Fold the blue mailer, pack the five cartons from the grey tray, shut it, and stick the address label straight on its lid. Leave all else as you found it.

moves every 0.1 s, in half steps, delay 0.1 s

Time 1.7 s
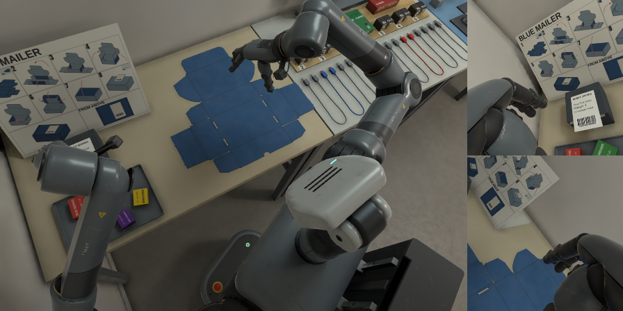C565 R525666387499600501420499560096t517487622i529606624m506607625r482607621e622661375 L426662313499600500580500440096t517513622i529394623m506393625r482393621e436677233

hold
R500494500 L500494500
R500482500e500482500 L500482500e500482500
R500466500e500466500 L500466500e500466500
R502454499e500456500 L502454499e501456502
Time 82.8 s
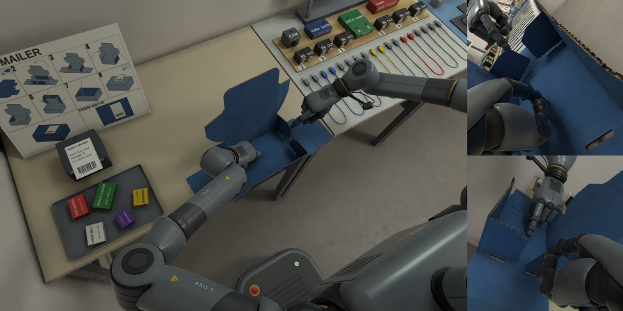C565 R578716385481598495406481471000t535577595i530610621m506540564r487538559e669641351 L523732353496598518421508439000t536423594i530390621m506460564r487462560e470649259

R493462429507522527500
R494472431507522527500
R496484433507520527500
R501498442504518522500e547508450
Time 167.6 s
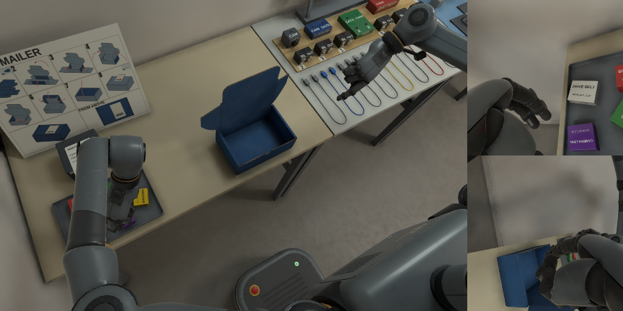C565 R595676396457586526448500414000t535577594i530610620m506540565r487537559e682629341 L441705305507599510545488589060t516492623i527415625m506415624r487459567e465629241

L437506511500538506500
L433506512498538507500
L429506513498538507500
L423506514498538507500
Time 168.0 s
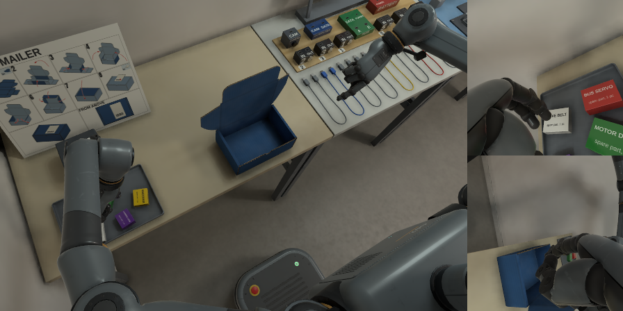C565 R595676396457586526448500414000t535577594i530610620m506540565r487537559e682629341 L427706307505600506569492572060t516492623i527415625m506415624r487459567e465629242

L419506515496538507500
L413506515495536505500
L410506514495536505500
L438504508495524505500
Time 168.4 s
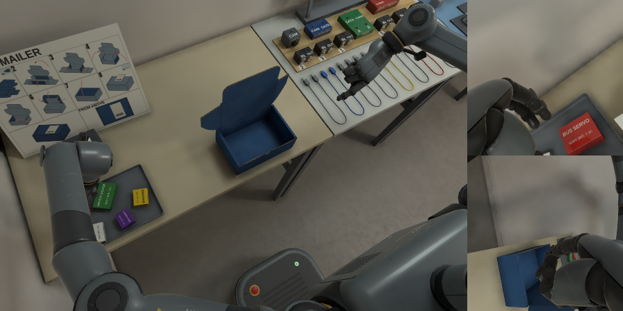C565 R595676396457586526448500414000t535577594i530610620m506540565r487537559e682629341 L408707310502600501586498551060t516492623i527415625m506415624r487459567e465630245

L476502502499510502500
hold
hold
hold
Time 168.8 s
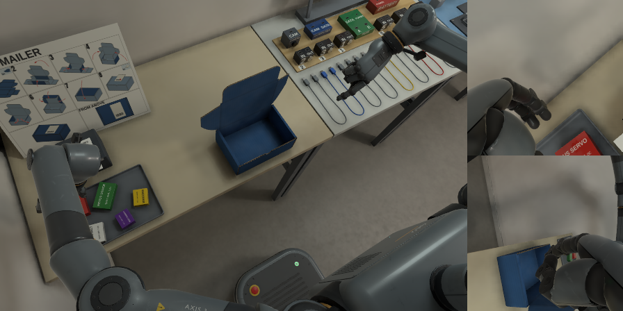C565 R595676396457586526448500414000t535577594i530610620m506540565r487537559e682629341 L403708311501600499590500543060t516492623i527415625m506415624r487459567e466632247

hold
L498500501
L498498499
hold
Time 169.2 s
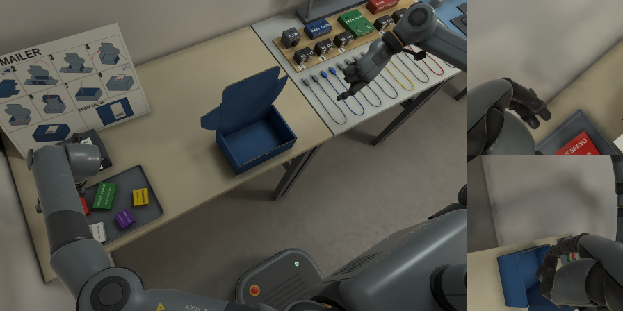C565 R595676396457586526448500414000t535577594i530610620m506540565r487537559e682629341 L402708311500600499590500544060t516492623i527415625m506415624r487459567e466632247

hold
hold
L493540514500496500500t500497500i500501500m500502500
L486576526500494500500t500496500m500501500r500500499
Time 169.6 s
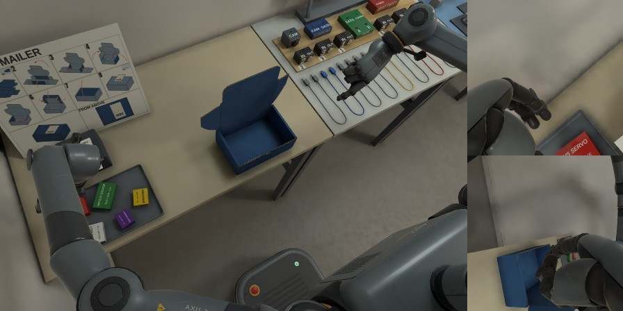C565 R595676396457586526448500414000t535577594i530610620m506540565r487537559e682629341 L402708311500600500590500544060t516492623i527415625m506415624r487459567e466632247

L490584523t501489500i500504500m500505500r500500498
L496570509501498502500t500498500i500501500m500501500r500501500
L502552499t500502500i500501500m500501500
L501534496r500500501
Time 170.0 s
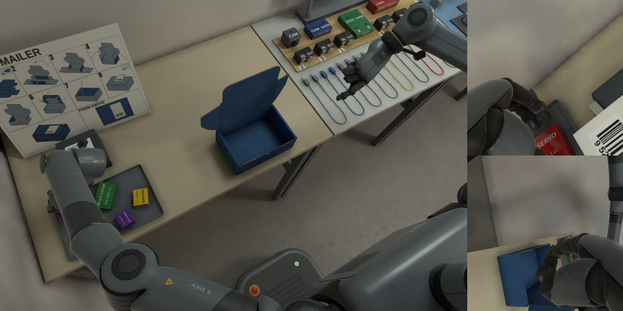C565 R595676396457586526448500414000t535577594i530610620m506540565r487537559e682629341 L400725315500600499589500547051t517485623i527418625m506418625r487460567e469642257

L501518498
hold
L501502502
hold
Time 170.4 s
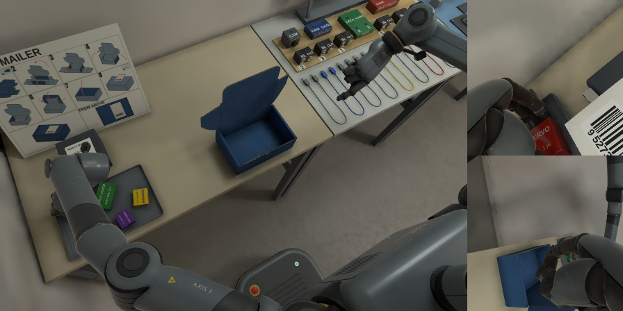C565 R595676396457586526448500414000t535577594i530610620m506540565r487537559e682629341 L400728314500600500589500546054t517488623i527418625m506418625r487460567e469645259

Lt500497500i500503500m500503500
Lt500491500i499508500m500508500
Lt500488500i499512500m500512500
Lt500489500i499512500m500512500
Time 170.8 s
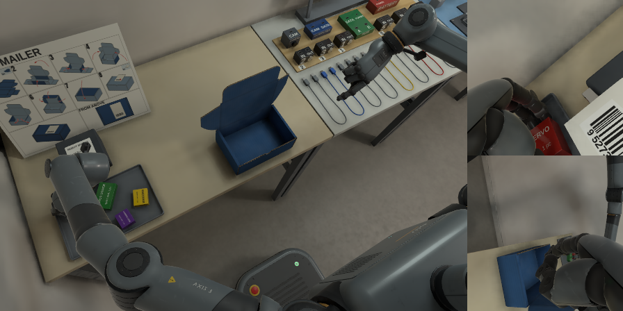C565 R595676396457586526448500414000t535577594i530610620m506540565r487537559e682629341 L400728314500600500589500546044t517483624i526423625m506424625r487460567e469645259

Lt500499500i500501500m500501500
Lt501490498i500502499m500502498r500500498
Lt502482496i500505498m500505497r500500497
Lt502481496i499508498m500508497r500500497
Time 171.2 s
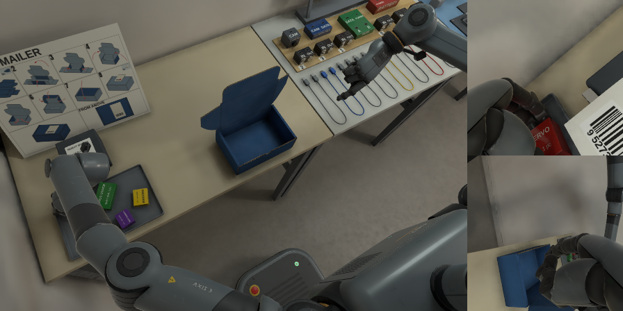C565 R595676396457586526448500414000t535577594i530610620m506540565r487537559e682629341 L400728314500600500589500546040t517482624i526425625m506425625r487460566e469645259

Lt502482496i499511498m500511497r500500497
Lr500500497
Lr500500497
Lr500500497
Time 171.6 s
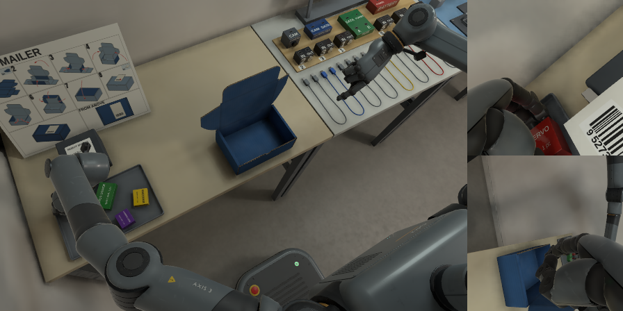C565 R595676396457586526448500414000t535577594i530610620m506540565r487537559e682629341 L400728314500600500589500546039t517481623i526426625m506426624r487460562e469645259

L500496500
L500486500t501481496r500499497
L500470500
L500446500
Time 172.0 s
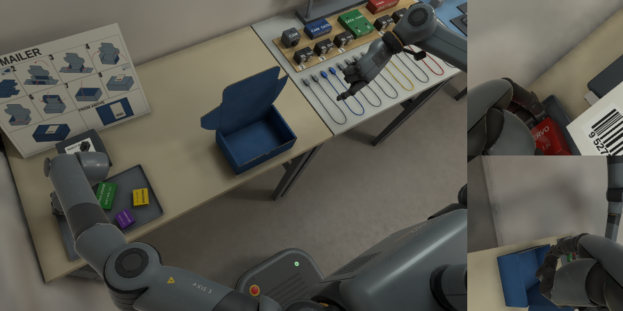C565 R595676396457586526448500414000t535577594i530610620m506540565r487537559e682629341 L400726315500600500589500546039t517481623i526426625m506426624r487459558e469644258

L500430500r500499499
L499450498
hold
L500500500
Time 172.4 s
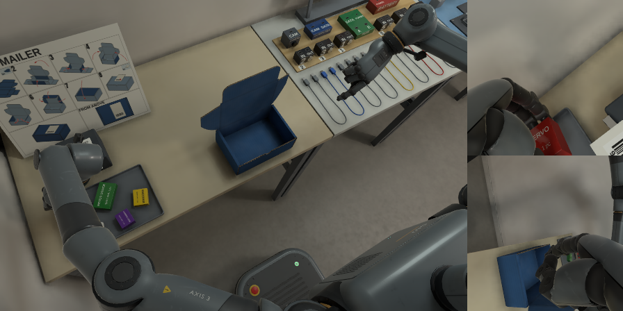C565 R595676396457586526448500414000t535577594i530610620m506540565r487537559e682629341 L400715314500600500589500546039t516481623i526426625m506426624r487458557e467638255

hold
L507498502498502499500
L540494512495514497500
L575488525493528496500
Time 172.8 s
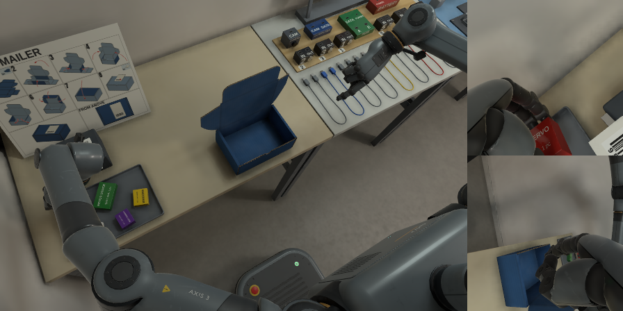C565 R595676396457586526448500414000t535577594i530610620m506540565r487537559e682629341 L402716315501600499589500545039t516481623i526426625m506426624r487458557e467638255

Re500502500 L593486529492534494500e494466479
L597486530492534494500
L599486529492534494500
L598486527494536493500
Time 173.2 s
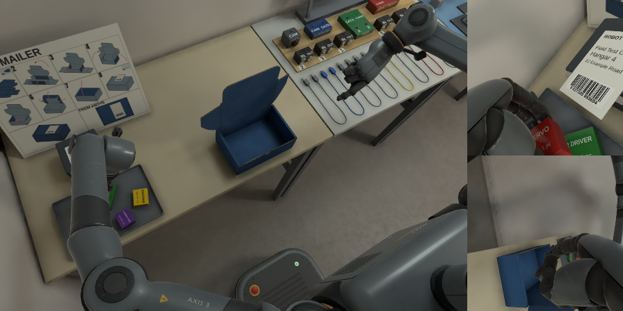C565 R595676396457586526448500414000t535577594i530610620m506540565r487537559e682629341 L422713321503600493598499521039t516481623i526426625m506426624r487458557e466631250

L596486526494534491500
L597484528494534491500
L597484528496534493500
L597484528498534492500
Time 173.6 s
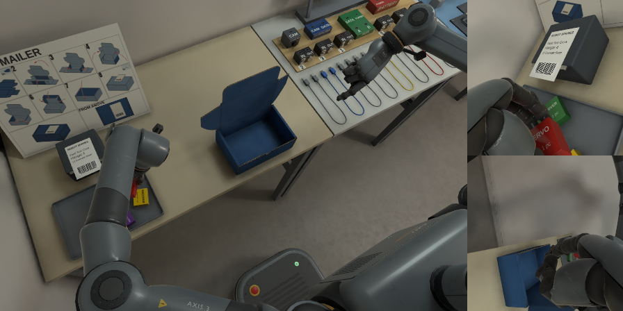C565 R595676396457586526448500414000t535577594i530610620m506540565r487537559e682629341 L443710327505599487600495495039t516481623i526426625m506426624r487458557e466628249

L597484530498534492500
L597486530498534492500
L597488530500534494500
L595486530502534493500
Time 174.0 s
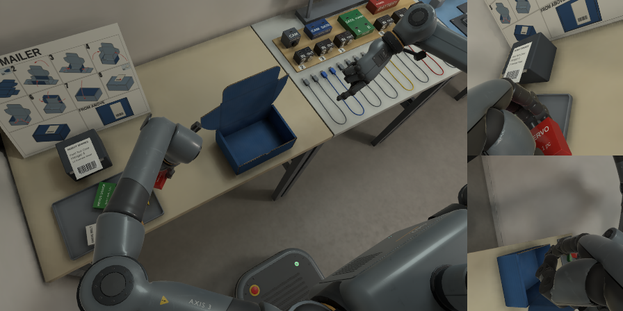C565 R595676396457586526448500414000t535577594i530610620m506540565r487537559e682629341 L464707333506599485595490470039t516481623i526426625m506426624r487458557e467626251

L596488532502532493500
L596490534503532495500
L595490539505532497500
L594492541507532496500e515498541
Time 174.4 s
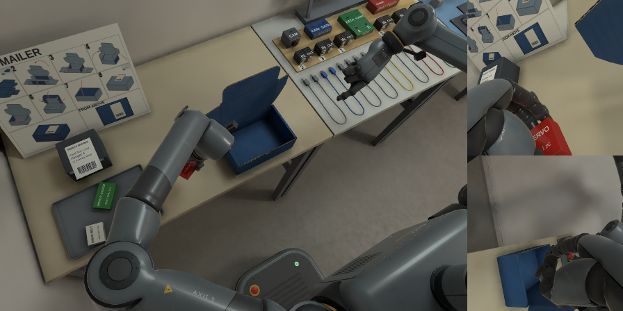C565 R595676396457586526448500414000t535577594i530610620m506540565r487537559e682629341 L485704341505599485584488447039t516481623i526426625m506426624r487458557e468626256

L592496544507530496500
L590498544508530498500
L588498549510530499500
L585502554511530501500
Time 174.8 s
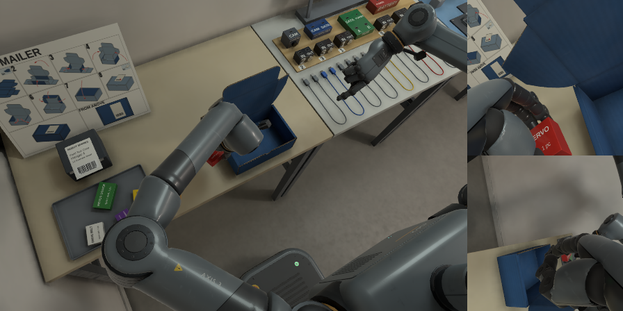C565 R595676396457586526448500414000t535577594i530610620m506540565r487537559e682629341 L505704351503599490569490429039t516481623i526426625m506426624r487458557e472626266

L584506558511528501500
L578512558511526501500
L565532551511522501500
L548556539509516502500
